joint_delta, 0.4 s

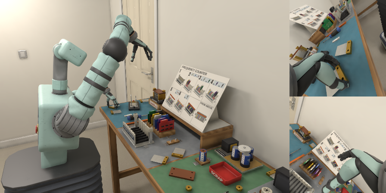R joints 152 37 -92 71 -105 106 -149, 477 38 455, 0 -1 -100, 100 0 0, 81, tips 13 -10 103, 18 89 104, 3 90 105. L joints 15 63 18 75 126 -107 -33, 436 535 14, 0 1 -100, -60 80 1, 51, tips 13 -7 105, 18 -70 106, 4 -71 105. Torso joints 211. Base. Camera 13 -1033 658, 39 86 -33, 91 -42 -2

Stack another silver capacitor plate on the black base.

R500501500501500500500500 L501524501511524493524485t501480498i499513499m500509499
